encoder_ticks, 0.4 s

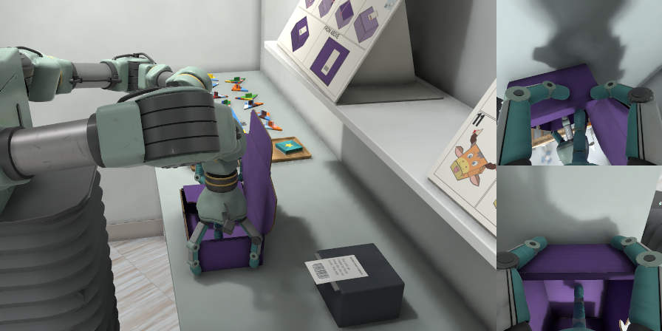R joints 105 18 -120 104 -102 75 87, 462 -68 778, 0 -3 -100, -89 46 -1, 111, tips 0 -62 146, 55 30 147, -57 32 146. L joints 70 50 -71 119 -126 76 73, 493 121 820, 29 -49 -82, 88 47 3, 37, tips 0 27 132, 22 -11 132, -23 -13 132. Torso joints 235. Base. Camera 388 -908 1386, 13 89 -44, 99 -14 1
3247,2250,681,3232,887,2902,3037,111,0,-62,146,55,30,147,-57,32,146,2839,2612,1237,3403,613,2912,2883,37,0,27,132,22,-11,132,-23,-13,132,235,0,0,2048

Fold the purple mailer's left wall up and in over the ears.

3245,2235,673,3226,884,2910,3038,110,0,-61,146,53,30,147,-57,33,147,3029,2414,1008,3371,403,3275,2989,37,0,26,133,22,-13,133,-24,-14,134,235,0,0,2048
